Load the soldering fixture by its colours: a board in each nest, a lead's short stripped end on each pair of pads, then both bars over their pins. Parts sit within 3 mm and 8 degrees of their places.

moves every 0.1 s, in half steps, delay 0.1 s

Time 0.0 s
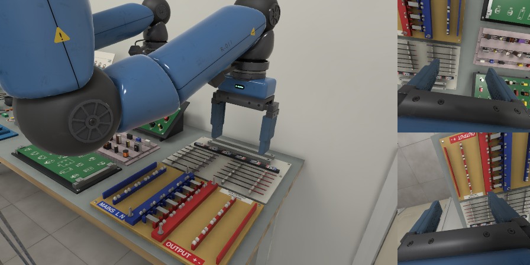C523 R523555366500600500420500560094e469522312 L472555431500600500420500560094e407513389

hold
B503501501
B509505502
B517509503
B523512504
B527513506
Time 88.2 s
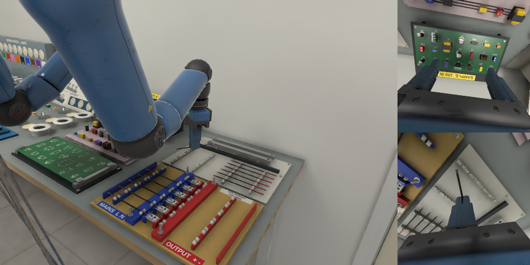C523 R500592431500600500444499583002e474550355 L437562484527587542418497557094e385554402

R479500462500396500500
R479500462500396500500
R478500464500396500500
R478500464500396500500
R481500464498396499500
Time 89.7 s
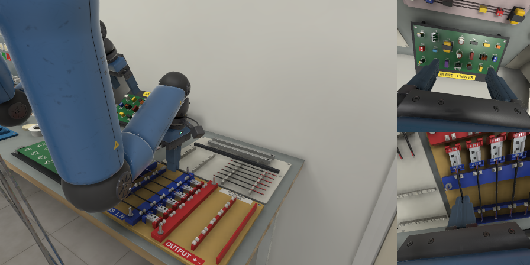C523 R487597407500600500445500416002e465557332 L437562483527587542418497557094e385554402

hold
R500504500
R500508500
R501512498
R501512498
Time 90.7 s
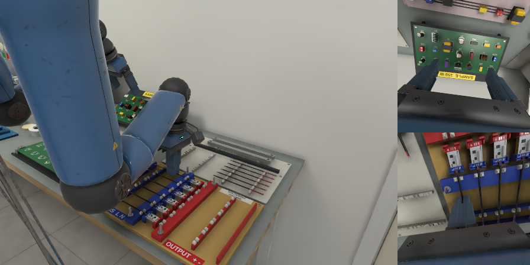C523 R487600407500600500445500417009e465557332 L437562483527587542418497557094e385554402

hold
hold
R500496500
R501482498
R508468498
R539464495
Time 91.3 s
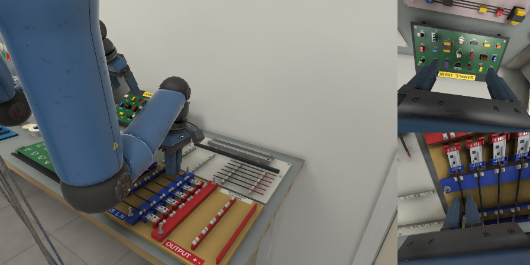C523 R487598407500600500445500417013e465557332 L437562483527587542418497557094e385554402

R573468488
R595480483
R606494481
R607500482
R603502481
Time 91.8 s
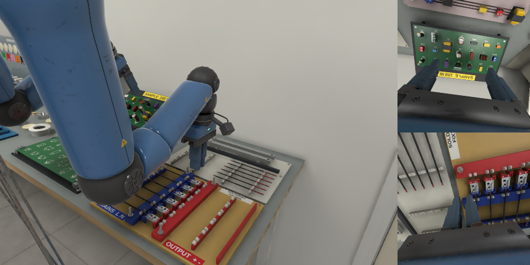C523 R510592403499600500445499417013e472555337 L437562483527587542418497557094e385554402

R592506484
R575512487
R548520493
R522522495
R507516497501500498500
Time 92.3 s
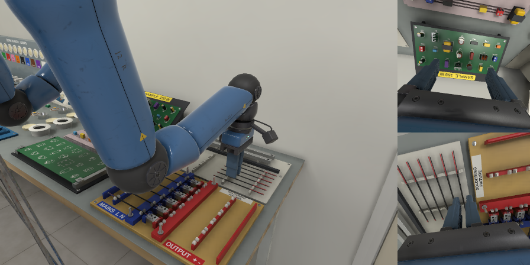C523 R529595400499600500445499417013e478553340 L437562483527587542418497557094e385554402

R500508500
hold
hold
hold
R500508500
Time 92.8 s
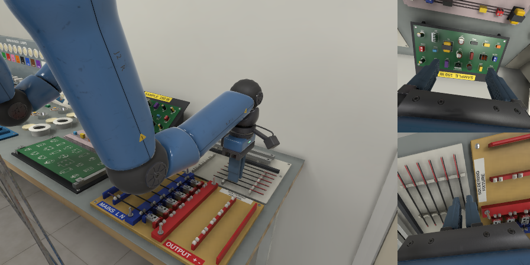C523 R530597399500600500445500417013e478554340 L437562483527587542418497557094e385554402

R498516499
R497518501500498500500
R499516502
R500510500
R500506500
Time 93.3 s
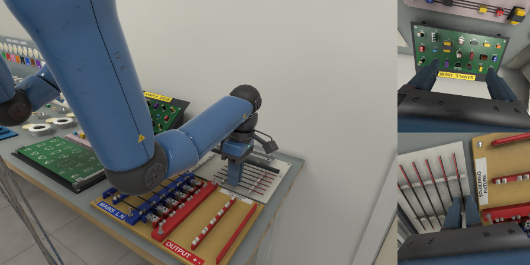C523 R529601399500600500446500416013e478554340 L437562483527587542418497557094e385554402

hold
hold
R500500500500500500487
hold
hold
hold
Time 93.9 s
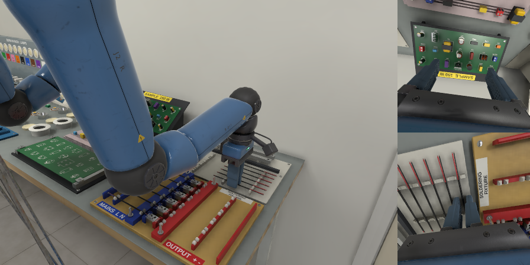C523 R530602400500600500446500416003e478554340 L437562483527587542418497557094e385554402

R500496500
R498484499
R498472496
R487460480
R473452461
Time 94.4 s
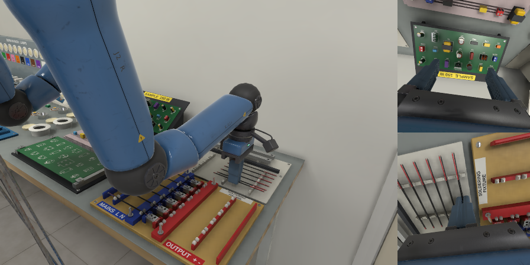C523 R529598399500600500446500416002e477554338 L437562483526587542418497557094e385554402

R458466439501500498500
R449486421
R443496412501500498500
R441500414
R441502414
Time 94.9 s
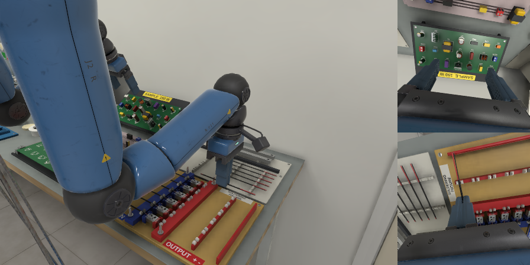C523 R516592379502600502446502416002e461557321 L437562483527587542418497557094e385554402

R443500415
R443500415496500502500
R444502418
R452508428
R462514444
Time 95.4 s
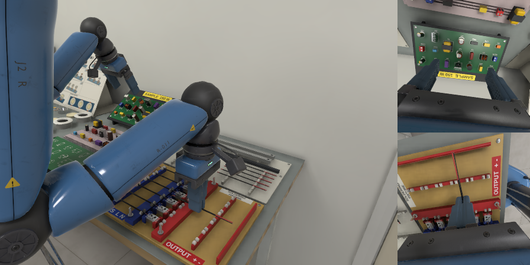C523 R502592358501600500446501416002e445555306 L437562483527587542418497557094e385554402

R475518465499502502500
R489520483
R499516494
R498510499
hold
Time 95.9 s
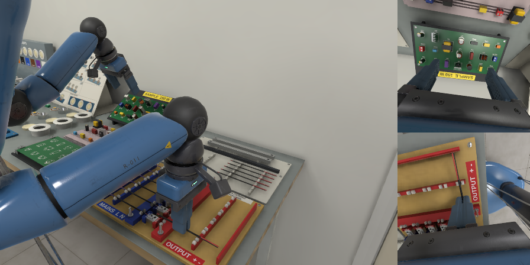C523 R496597350500600500445500417002e436551299 L437562483527587542418497557094e385554402

R500500500
hold
hold
R500504500
R500508500
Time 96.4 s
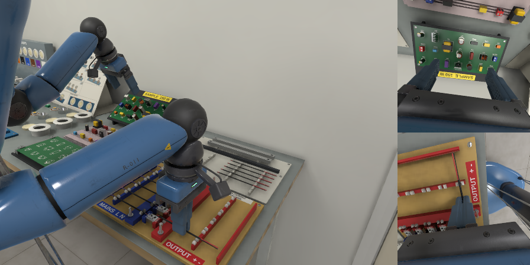C523 R496597350500600500445500417002e436551299 L437562483527587542418497557094e385554402

R500510500
R500512500
R500510500
R500506500500498500511
hold
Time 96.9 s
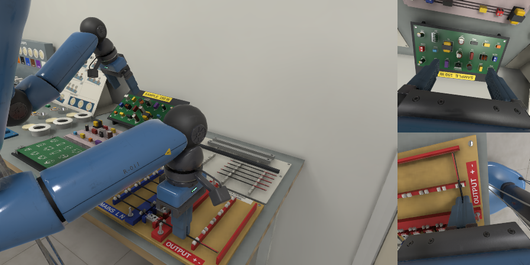C523 R496600350500600500445500416002e435551299 L437562483527587542418497557094e385554402

hold
R501500498
R500498500
R502484501
R505470508
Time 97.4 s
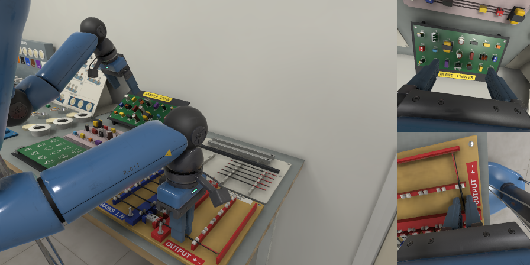C523 R496600350500600500446500416013e435551299 L437562483527587542418497557094e385554402

R521464530
R539468557
R551480576
R557494585
R560500587
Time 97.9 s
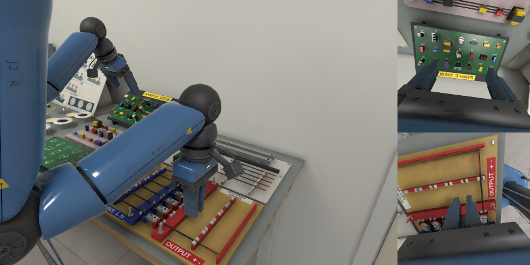C523 R504592361500600500446500416013e448556308 L437562483527587542418497557094e385554402

R559500589
R557498588
R559498586
R559498586
R557500585
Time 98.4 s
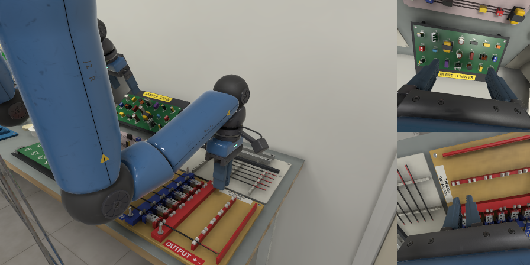C523 R522592388500600499446499416013e473556333 L437562483527587542418497557094e385554402

R549506575
R540514560
R525520535
R511520517
R504514505
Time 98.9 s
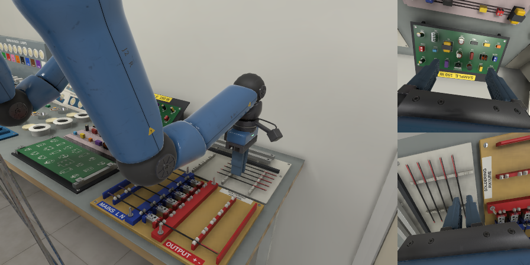C523 R532596404499600499446499416013e482552344 L437562484526587542418497557094e385554402

R500508500501502498500
hold
hold
hold
R500508500
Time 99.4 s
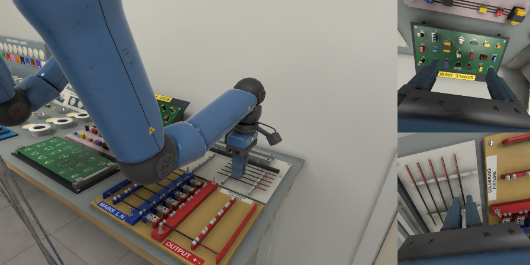C523 R533597404500600500445500417013e481552344 L437562483527587542418497557094e385554402

R500516500500498500500
R498518499
R498516499
R500510500
R500506500
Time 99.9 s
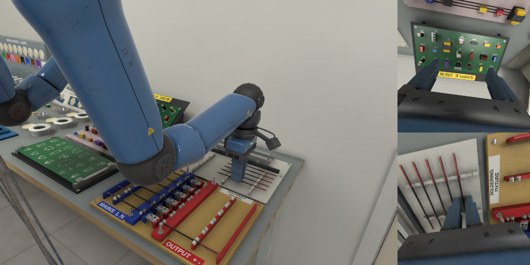C523 R533601404500600500446500416013e481552344 L437562483527587542418497557094e385554402

hold
hold
R500500500500500500487
hold
hold
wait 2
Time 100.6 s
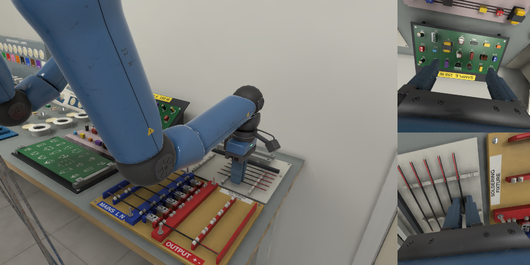C523 R533602404500600500446500416008e481552344 L437562483527587542418497557094e385554402

hold
R500496500
R500486500
R498474496
R488458482
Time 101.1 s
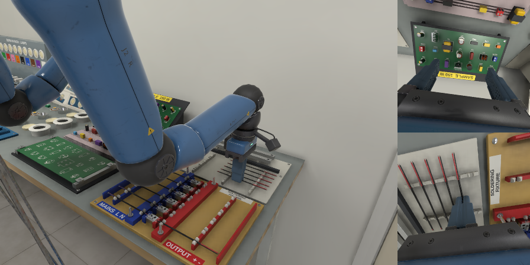C523 R533600404500600500446500416002e481552344 L437562483527587542418497557094e385554402

R477452466
R462466444
R449486424
R443496415500500500500
R443500415503500499500
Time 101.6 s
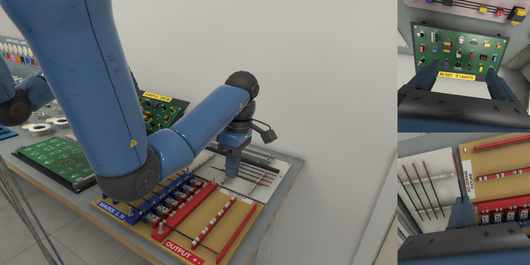C523 R523592390501600500446501416002e470556330 L437562483527587542418497557094e385554402

R444500418
R444500418
R444500418497500501500
R447502420496500502500
R455508433
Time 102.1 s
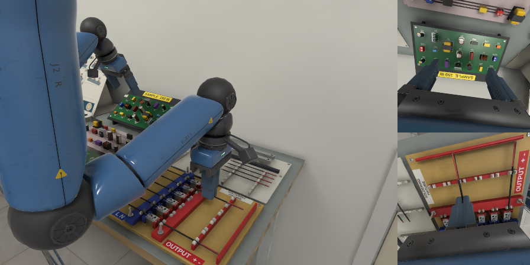C523 R508592367501600501446501416002e451556311 L437562483527587542418497557094e385554402

R465514448
R479520467
R489520483
R496516495
R500508500
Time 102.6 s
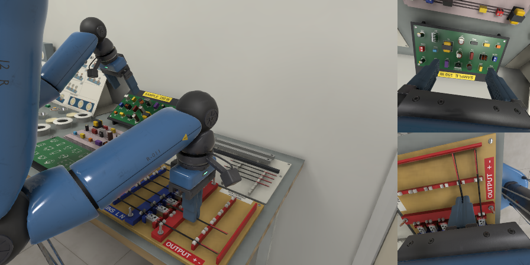C523 R501596357500600500446500416002e443554304 L437562483527587542418497557094e385554402

hold
R500500500
hold
hold
R500504500
R500508500
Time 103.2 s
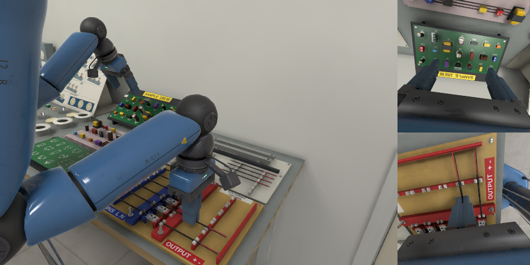C523 R501597357500600500446500416002e443554304 L437562483527587542418497557094e385554402

R500512500
R500512500
R500510500
R500506500500502500511
hold
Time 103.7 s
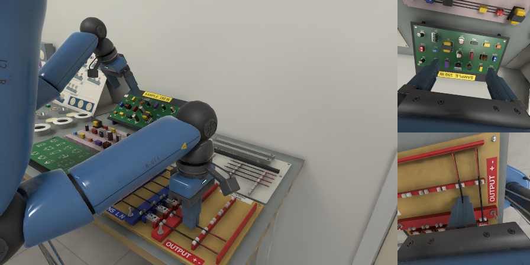C523 R501600357500600500445500416002e443554304 L437562483527587542418497557094e385554402

hold
hold
hold
hold
R500498500
R502486501
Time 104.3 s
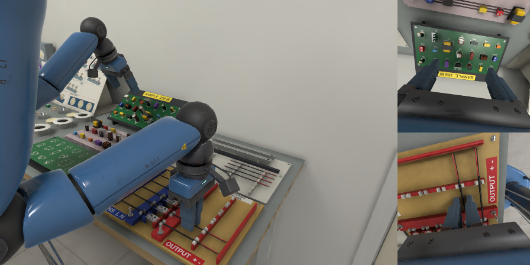C523 R501600357500600500445500417013e443554304 L437562483527587542418497557094e385554402

R506472506
R520464528
R534466553
R548480572
R556494582
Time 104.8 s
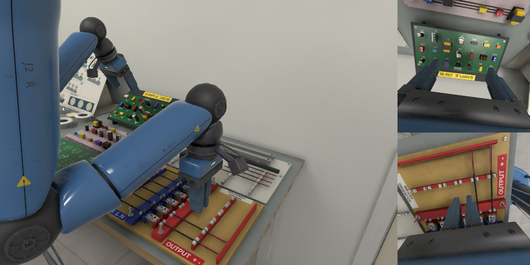C523 R508592367500600500445500417013e454557313 L437562483527587542418497557094e385554402

R557498585
R557498585
R557498585
R555500584
R555500584
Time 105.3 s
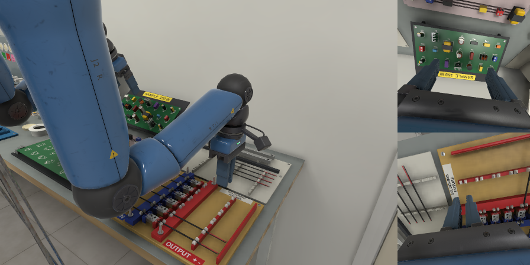C523 R524592391500600500445499417013e473556334 L437562483527587542418497557094e385554402

R555500581
R548506572
R538514556
R521518533
R510520514
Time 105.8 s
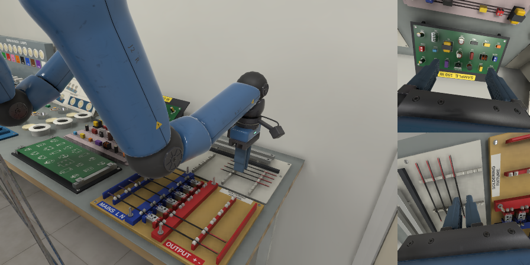C523 R535595408500600500445499417013e485550348 L437562484526587542418497557094e385554402

R502514504
R500508500
hold
hold
hold
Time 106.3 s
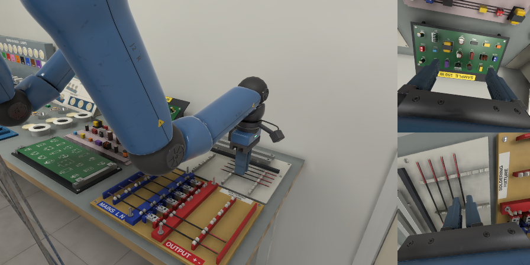C523 R536597409500600500445500417013e485550348 L437562483527587542418497557094e385554402

R500508500
R498514499500498500500
R498516499
R500516500
R500512500
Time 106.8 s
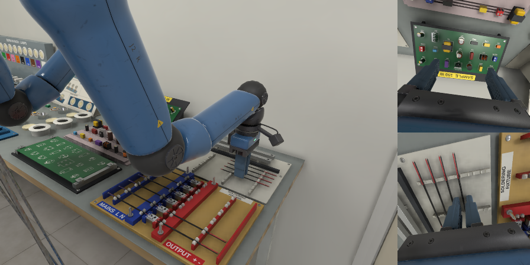C523 R536601409500600500446500416013e484550348 L437562483527587542418497557094e385554402

R500506500
hold
hold
R500500500500500500487
hold
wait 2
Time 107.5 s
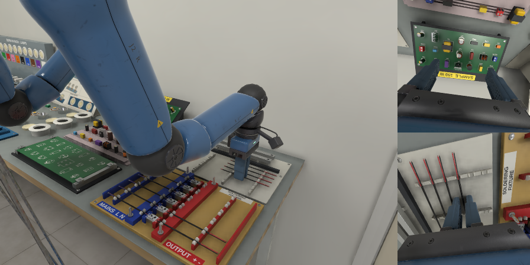C523 R536602409500600500446500416013e484550348 L437562483527587542418497557094e385554402

hold
hold
R501496498
R499486497
R498474496
